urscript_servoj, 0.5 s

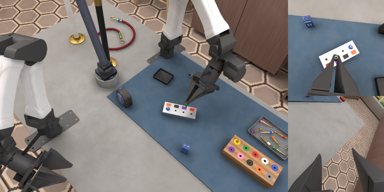R joints -59 -19 150 39 29 53, 282 -345 105, 79 39 -48, 61 -46 65, 75. L joints 8 5 122 45 53 97, 341 122 83, 2 -61 -79, -100 4 -6, 8. Camera 616 -337 811, -44 39 -81, 66 75 0
servoj([-1.0269, -0.3259, 2.6194, 0.6843, 0.5026, 0.9324]) # right
rq_move(0) # right
servoj([0.1366, 0.0798, 2.1353, 0.7923, 0.9212, 1.6950]) # left
rq_move(229) # left

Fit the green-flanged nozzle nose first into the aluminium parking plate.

servoj([0.1520, 0.0884, 2.1372, 0.7721, 0.9271, 1.7204]) # left
rq_move(245) # left
